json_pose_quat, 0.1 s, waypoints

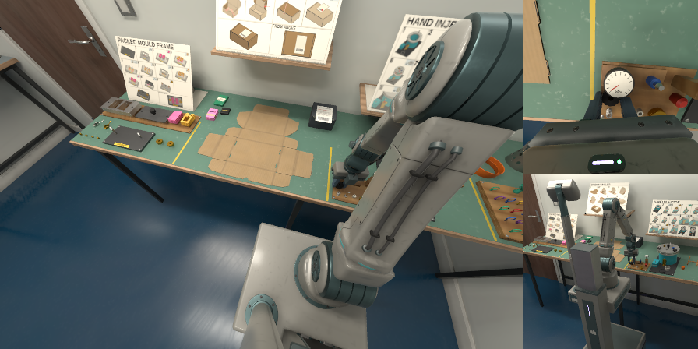R 401 -47 16, 0 0 -100, 17 -99 0, 30. Base. Camera -10 168 635, 51 14 -85, 26 -97 0
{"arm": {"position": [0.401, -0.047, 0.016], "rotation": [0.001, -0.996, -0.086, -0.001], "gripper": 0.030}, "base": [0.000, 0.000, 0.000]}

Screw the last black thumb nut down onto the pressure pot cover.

{"arm": {"position": [0.402, -0.047, 0.067], "rotation": [0.001, -0.996, -0.085, -0.001], "gripper": 0.023}, "base": [0.000, 0.000, 0.001]}
